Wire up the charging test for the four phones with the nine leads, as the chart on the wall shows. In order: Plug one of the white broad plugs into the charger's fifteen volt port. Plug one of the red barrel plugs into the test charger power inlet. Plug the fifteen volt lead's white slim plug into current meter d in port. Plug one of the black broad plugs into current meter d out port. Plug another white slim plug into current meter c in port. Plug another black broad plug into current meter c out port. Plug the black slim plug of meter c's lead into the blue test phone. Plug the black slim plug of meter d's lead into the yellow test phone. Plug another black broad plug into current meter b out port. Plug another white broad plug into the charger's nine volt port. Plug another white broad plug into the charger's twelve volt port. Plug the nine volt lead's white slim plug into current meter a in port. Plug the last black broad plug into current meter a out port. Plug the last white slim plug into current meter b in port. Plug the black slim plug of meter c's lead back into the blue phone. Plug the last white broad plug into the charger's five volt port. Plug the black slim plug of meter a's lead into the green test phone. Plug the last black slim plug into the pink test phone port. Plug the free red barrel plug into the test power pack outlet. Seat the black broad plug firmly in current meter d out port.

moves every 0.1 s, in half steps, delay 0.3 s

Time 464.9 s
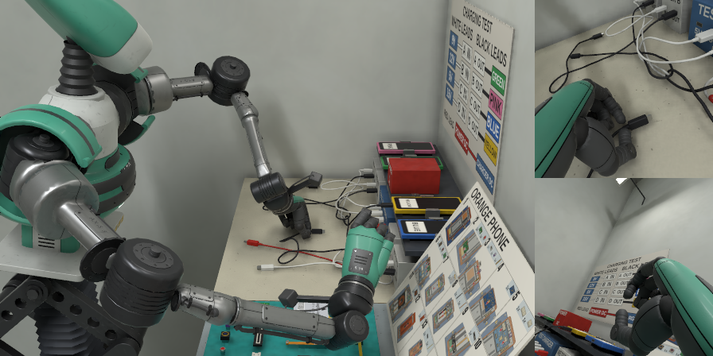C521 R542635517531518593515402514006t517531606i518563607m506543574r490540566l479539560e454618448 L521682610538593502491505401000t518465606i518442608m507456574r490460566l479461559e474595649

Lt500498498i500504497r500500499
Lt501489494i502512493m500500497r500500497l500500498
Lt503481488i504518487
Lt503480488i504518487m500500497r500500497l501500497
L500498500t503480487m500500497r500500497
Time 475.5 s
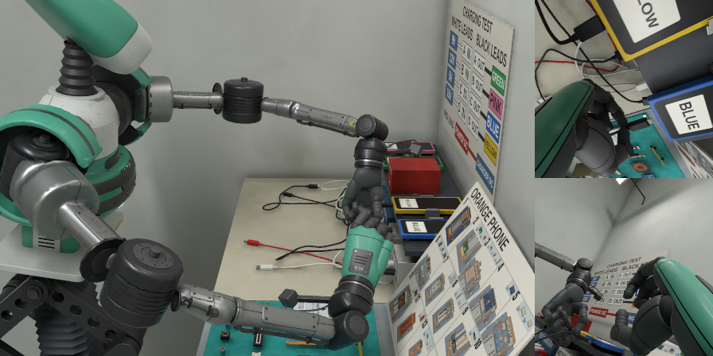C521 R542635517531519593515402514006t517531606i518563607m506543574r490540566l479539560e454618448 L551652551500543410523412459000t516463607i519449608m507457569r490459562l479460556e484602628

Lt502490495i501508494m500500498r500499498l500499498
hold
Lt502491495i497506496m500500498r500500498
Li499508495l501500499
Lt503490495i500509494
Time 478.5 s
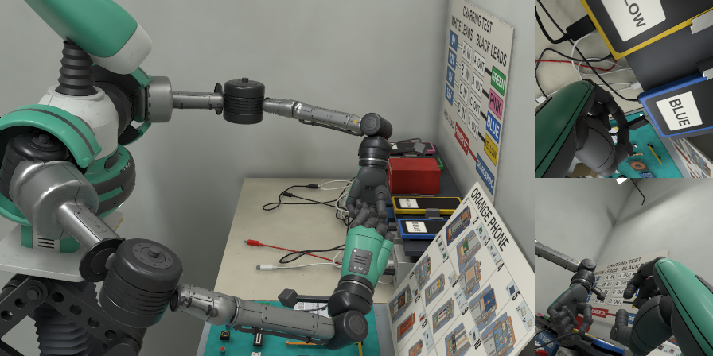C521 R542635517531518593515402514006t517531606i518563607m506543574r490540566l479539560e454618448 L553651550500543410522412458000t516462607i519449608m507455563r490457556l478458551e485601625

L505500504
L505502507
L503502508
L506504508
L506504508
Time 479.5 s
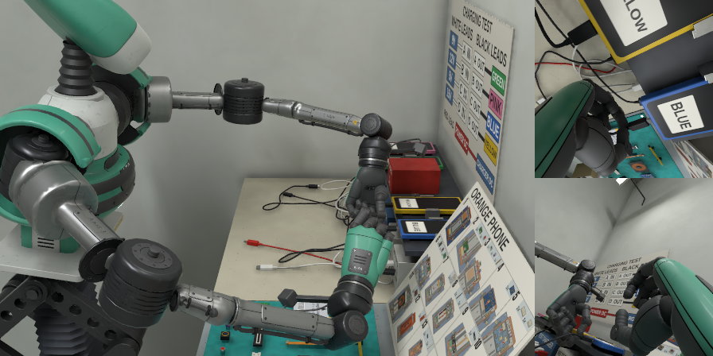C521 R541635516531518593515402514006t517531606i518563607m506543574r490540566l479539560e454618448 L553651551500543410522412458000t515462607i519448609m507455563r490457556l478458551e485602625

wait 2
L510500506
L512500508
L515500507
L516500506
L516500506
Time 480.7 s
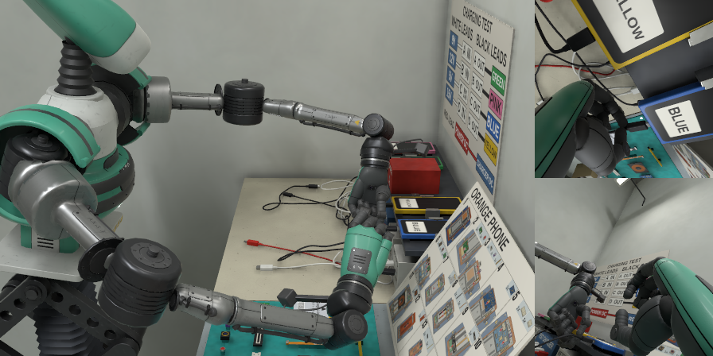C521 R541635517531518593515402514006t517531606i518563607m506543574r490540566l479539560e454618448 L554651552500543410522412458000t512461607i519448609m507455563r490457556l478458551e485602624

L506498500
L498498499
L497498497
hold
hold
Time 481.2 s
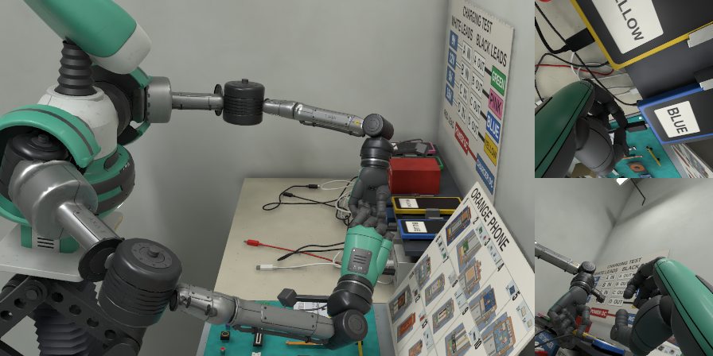C521 R541635517531518593515402514006t517531606i518563607m506543574r490540566l479539560e454618448 L554651551501542409522412459000t511460607i519448609m507455563r490457556l478458551e485602624

L500498497487494500500
L500500494476486500500
L500502497473484501500
L503500500475488502500
L506500500479494503500
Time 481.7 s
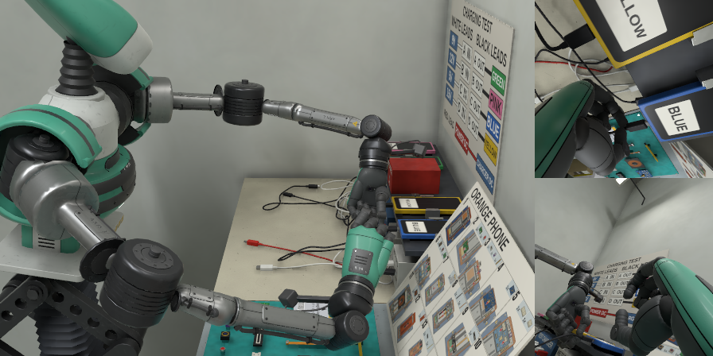C521 R542635516531518593515402514006t517531606i518563607m506543574r490540566l479539560e454618448 L554651551504537407524409465000t512461607i519448609m507455563r490457556l478458551e484603626

L510500501486498501500
L511498502498500499500
L513498503510500498500
L516498503506498500500
L516500503497498500500
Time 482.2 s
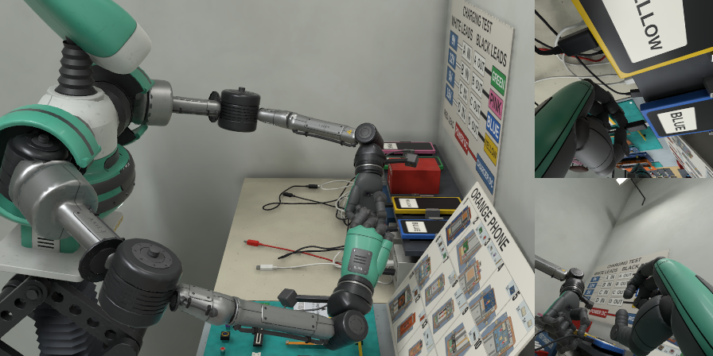C521 R541635517531518593515402514006t517531606i518563607m506543574r490540566l479539560e454618448 L554651550510520403527405483000t512460607i519448609m507455563r490457556l478458551e482609632

hold
hold
L502498504
L495498503
L493498502
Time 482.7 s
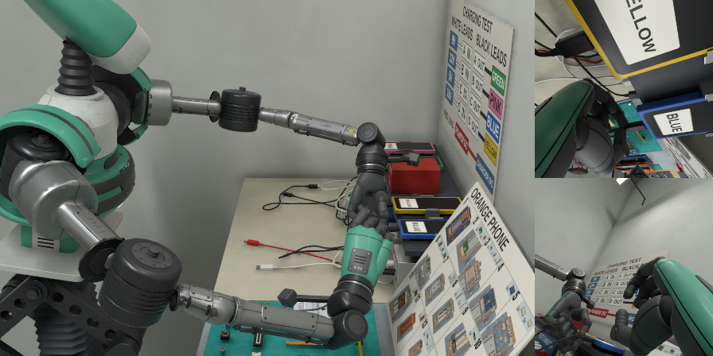C521 R541635517531518593515402514006t517531606i518563607m506543574r490540566l479539560e454618448 L555651550510522403527406481000t512460607i519448609m507455563r490457556l478458551e482608630

hold
hold
L494498500
hold
L499498502
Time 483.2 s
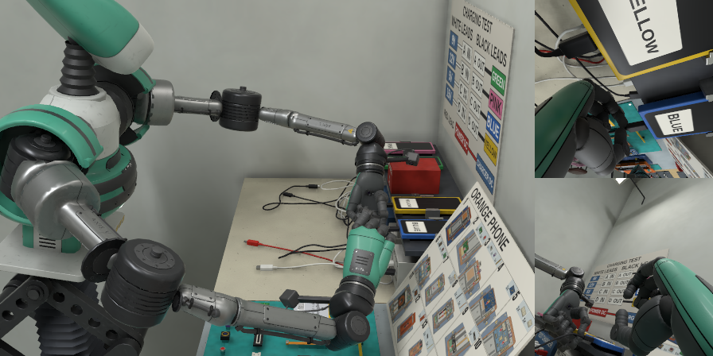C521 R542635517531518593515402514006t517531606i518563607m506543574r490540566l479539560e454618448 L555651550511522403527406482000t512461607i519448609m507455563r490457556l478458551e482608632

hold
hold
hold
hold
L499498502
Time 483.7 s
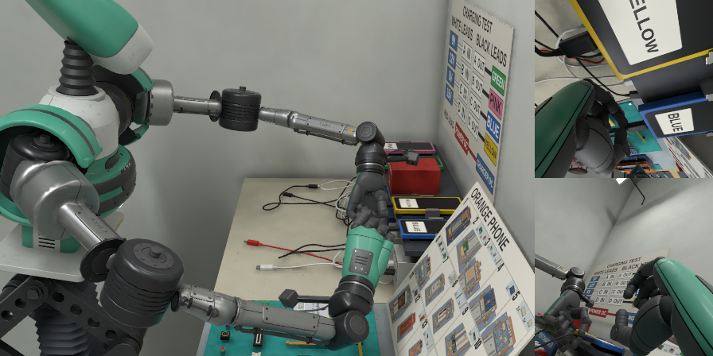C521 R542635517531518593515402514006t517531606i518563607m506543574r490540566l479539560e454618448 L555651550510522403527406481000t512461607i519448609m507455563r490457556l478458551e482608632

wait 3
Lt508482487i504517485m500501501r500500501
Lt506493494i501505493m500500502r500501504l500501501
Lt505505499i499492498m499501507r500503505l500501505
Lt504509501i499488499m499501510r500501505l501502507
Lt505511503i499487501
L500500500t503509502i499492501r500500502
Lt501503499i499498500m500500502r500500502l500500502
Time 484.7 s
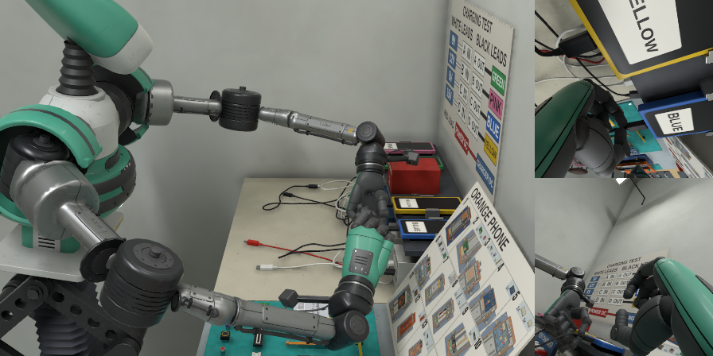C521 R542635517531518593515402514006t517531606i518563607m506543574r490540566l479539560e454618448 L555651550510522403527406481000t513461605i519447607m507455565r490459559l478459553e482608632

Lt500499499r500500502
Li500501500r500500502l500501501
Lr500500502
L497498503504500501500
L496498507510500501500
L495496512517500499500
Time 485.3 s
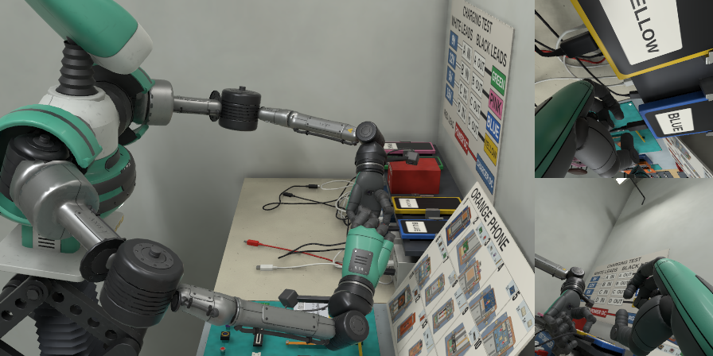C521 R542635517531518593515402514006t517531606i518563607m506543574r490540566l479539560e454618448 L555651550511522403527406481010t518471607i517435608m506456574r490459564l479461559e482608632

L495492515523500498500
L497486516528500498500r500501500
L496480517534500497500
L490468518539500497500
L483452517545500496500
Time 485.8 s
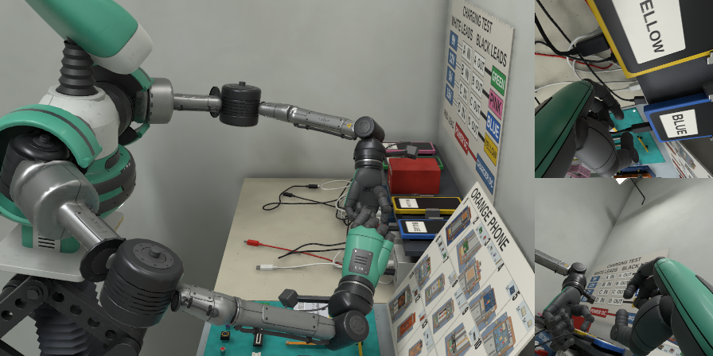C521 R542635517531518593515402514006t517531606i518563607m506543574r490540566l479539560e454618448 L554650553511533406527408471009t518470607i518435608m506456574r490459566l479461559e482605632

L471446515547484498500
L457450510545460499500
L452464507538438501500
L455480501531428503500
L460492497527424505500
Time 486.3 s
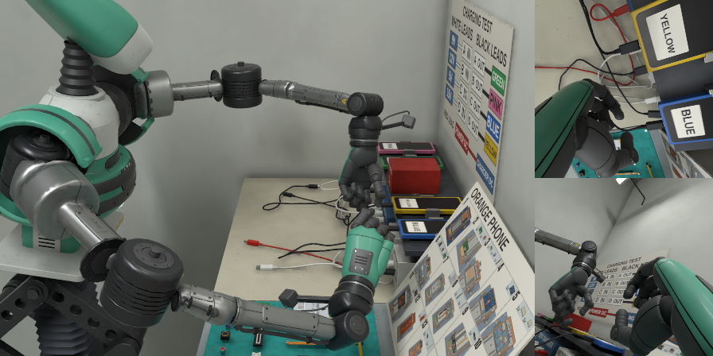C521 R542635517531518593515402514006t517531606i518563607m506543574r490540566l479539560e454618448 L551642558516564425527424441009t518470607i518435608m506456574r490460566l479461559e483592631

L461494496525422508500
L463492497523424510500
L464492499522424511500e509480450
L464494499520424514500
L464498499517426517500
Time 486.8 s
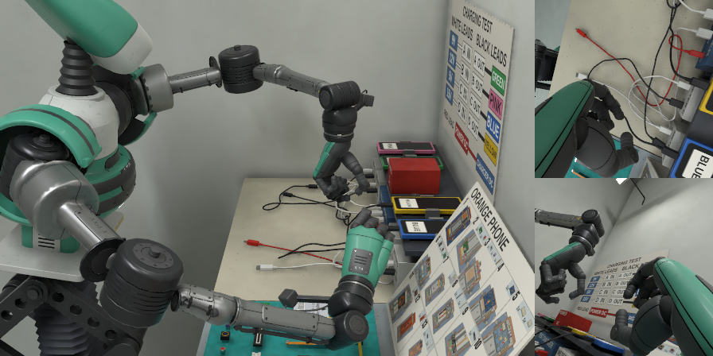C521 R542635517531518593515402514006t517531606i518563607m506543574r490540566l479539560e454618448 L541638561548582468566443451009t518470607i518435608m506456574r490460566l479461559e484582626

L463506500516426519500
L461512503513426519500
L459518505509428521500
L458520506504428520500
L458522509502428520500
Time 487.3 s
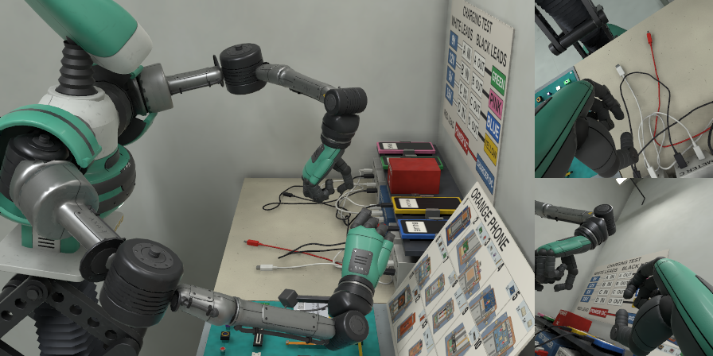C521 R542635517531518593515402514006t517531606i518563607m506543574r490540566l479539560e454618448 L531637562541590517591459499009t518470607i518435608m506456574r490460566l479461559e485581615

L458522509499428520500
L458524512496430520500
L457526513493430520500
L457544513492432519500
L457570513491436516500
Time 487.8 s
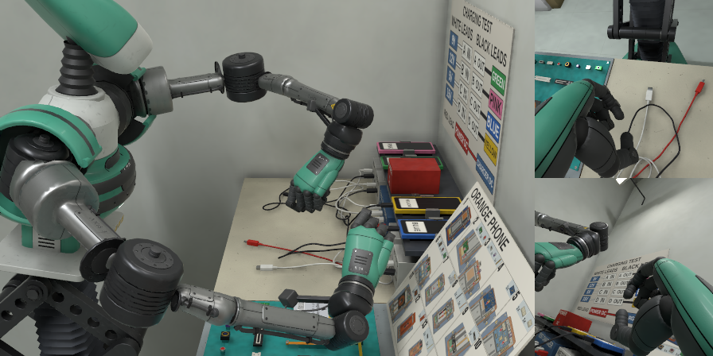C521 R542635517531518593515402514006t517531606i518563607m506543574r490540566l479539560e454618448 L518643565504593537578474556009t518470607i518435608m506456574r490460566l479461559e486586621

L463580513492446512500e471534567
L471570509494462508500
L482544506496478505500
L493518502
hold
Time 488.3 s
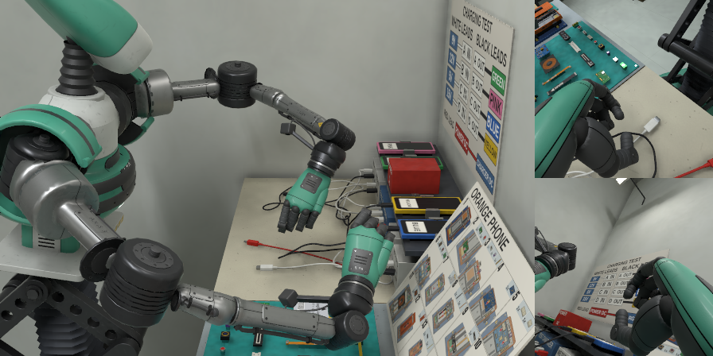C521 R542635517531519593515402514006t517531606i518563607m506543574r490540566l479539560e454618448 L506657567470593523536488593009t518470607i518435608m506456574r490460566l479461559e480595640

L500500500
hold
L486510501493500496500
L467524501484500491500
L463534503483500489500
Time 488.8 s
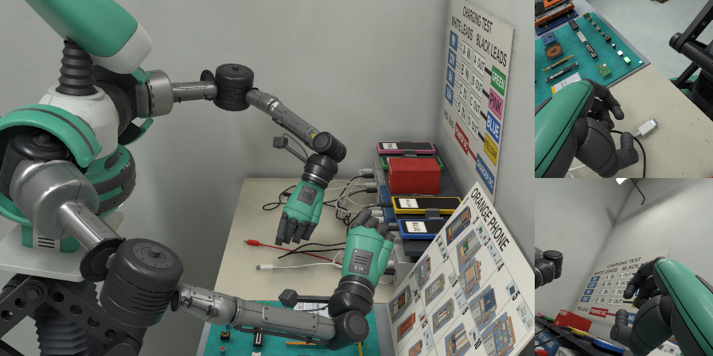C521 R542635517531518593515402514006t517531606i518563607m506543574r490540566l479539560e454618448 L503663568466592518527491596009t518470607i518435608m506456574r490460566l479461559e478597643

L471538504487500491500
L483530501491500495500
hold
L498502499
hold
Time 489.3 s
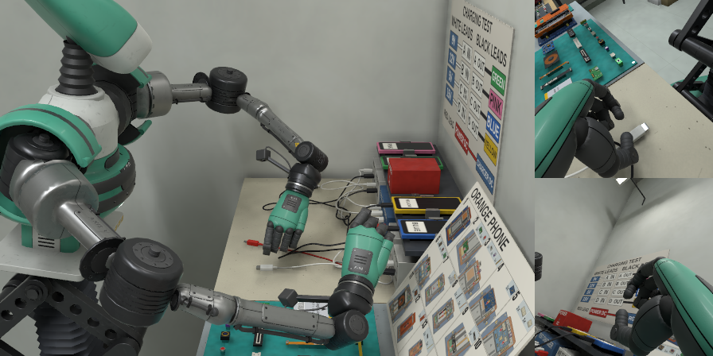C521 R542635517531518593515402514006t517531606i518563607m506543574r490540566l479539560e454618448 L497670568473596508527500596009t518470607i518435608m506456574r490460566l479461559e473601650

Lt500501500
L498514499t499505500i499496500
L495540493500502500500
L491546492
L491534495
L493522499501500498500
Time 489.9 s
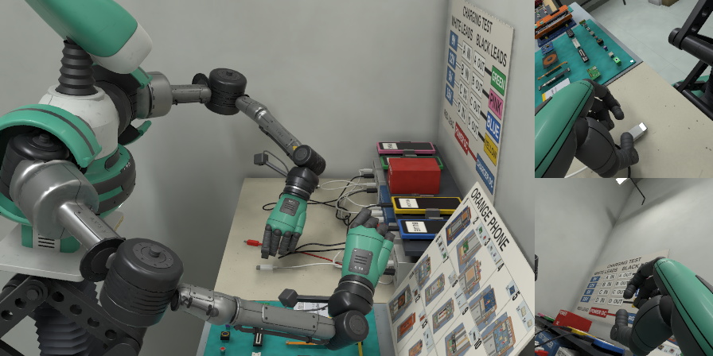C521 R542635517531518593515402514006t517531606i518563607m506543574r490540566l479539560e454618448 L496672567473596507527501596010t518471607i518435608m506456574r490460566l479461559e472602651

L497514500
L506508500
L516504500
L520500498
L520498498
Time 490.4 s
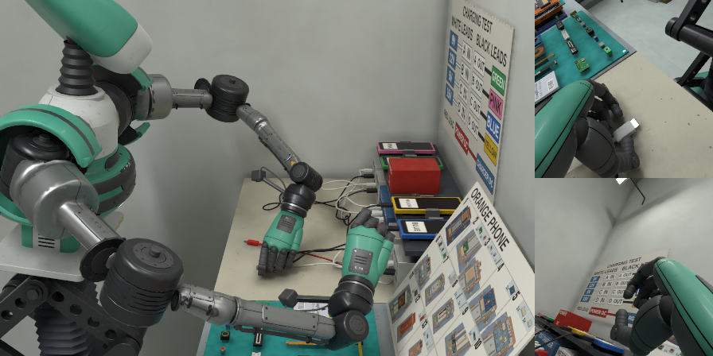C521 R542635517531518593515402514006t517531606i518563607m506543574r490540566l479539560e454618448 L494681566474596508528500596016t517475607i517431608m506456574r490460566l479461559e473606649

L520498498
L520500498
L514500499
L503502500
hold
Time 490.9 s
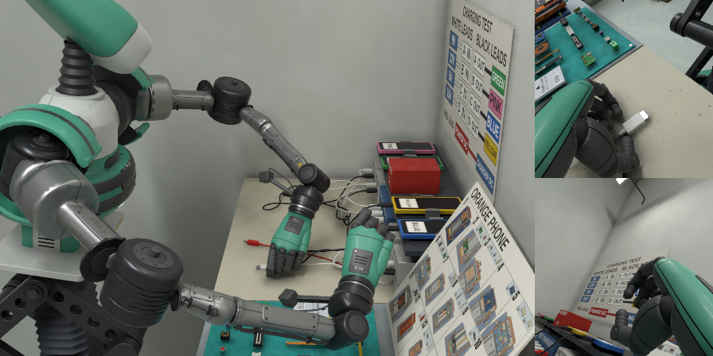C521 R542635517531518593515402514006t517531606i518563607m506543574r490540566l479539560e454618448 L499681566473596508528500596016t517475607i517431608m506456574r490460566l479461559e475606646

L497502500
hold
hold
Lt501497500i501503500
Lt501495500i501505500
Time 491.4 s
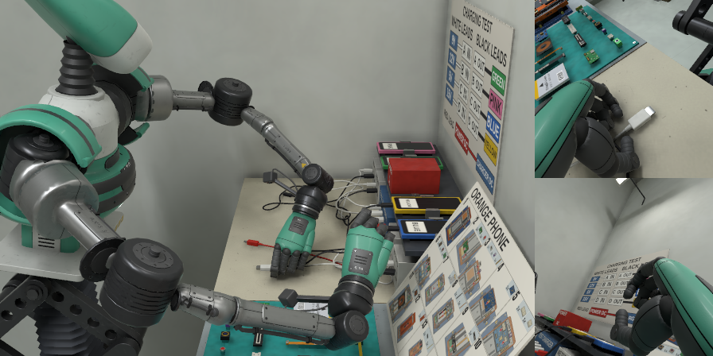C521 R542635517531518593515402514006t517531606i518563607m506543574r490540566l479539560e454618448 L501682566474596508528500596016t517475607i517431608m506456574r490460566l479461559e475607645

hold
Li500505500
Li500505500
Li500505500
Lt500498500i501505500
Lt500496500i501505500
Li501505500
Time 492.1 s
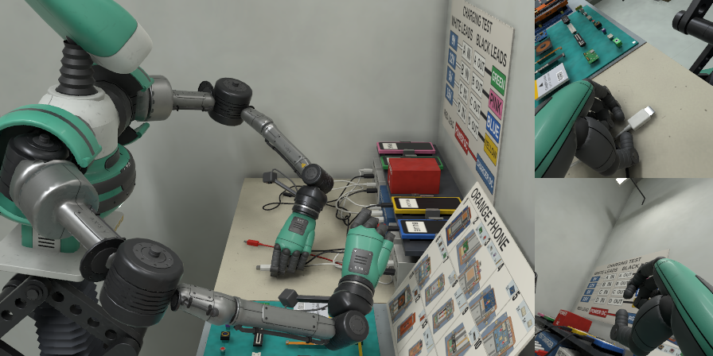C521 R542635517531518593515402514006t517531606i518563607m506543574r490540566l479539560e454618448 L501682566474596508528500596008t518470606i518438608m506456574r490460566l479461559e475607645

Lt499496500i500505500
Lt499496500i500505500
Li500505500
Lt500497500i501505499
Lt501497498i501504497
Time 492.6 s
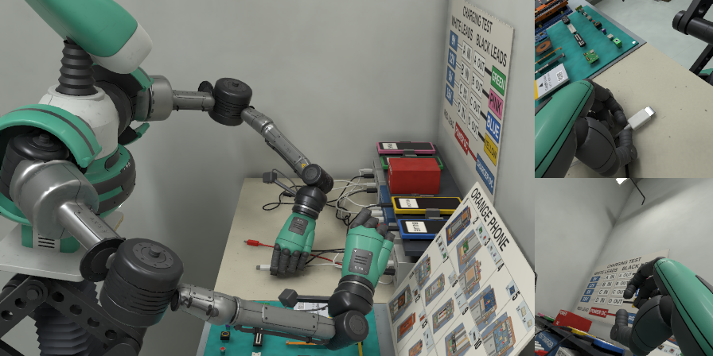C521 R542635517531518593515402514006t517531606i518563607m506543574r490540566l479539560e454618448 L501682566474596508528500596001t518466606i519445608m506456574r490460566l479461559e475607645

Lt501496498i501504497m500500498r500499499l500499499
Li501504497r500499498l500499498
Lm500500497
Lr500500498l501500498
Li500504498m500500498r500500498
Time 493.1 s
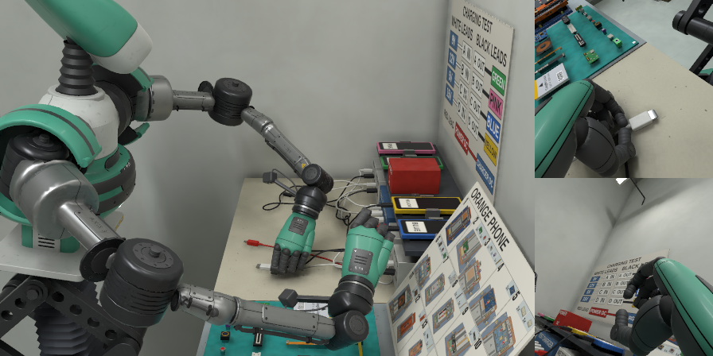C521 R542635517531518593515402514006t517531606i518563607m506543574r490540566l479539560e454618448 L501682566474596508528500596000t518464606i519449607m506456574r490460566l479461559e475607645

Lt500496498i500505498m500500497r500500497l500500498
hold
Li501504498
L497492500
L493484502
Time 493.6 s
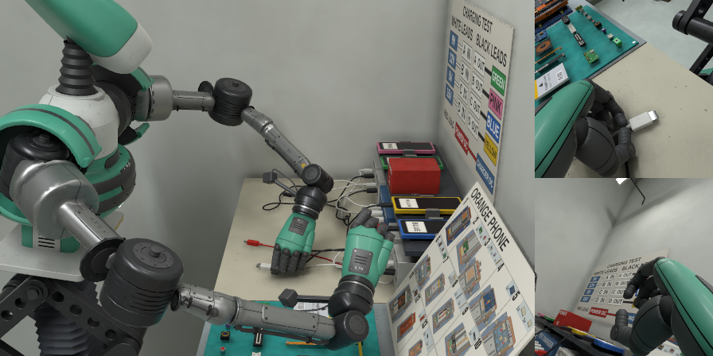C521 R542635517531518593515402514006t517531606i518563607m506543574r490540566l479539560e454618448 L501682566474596508528500596000t518464606i519449607m506456570r490459562l479461556e475607645

L493480502
L493482499t501495498i501505497
L496490499t501494498m500500499r500499499l501499499
L497496500t501493497i501506496m500500498r500499498
hold
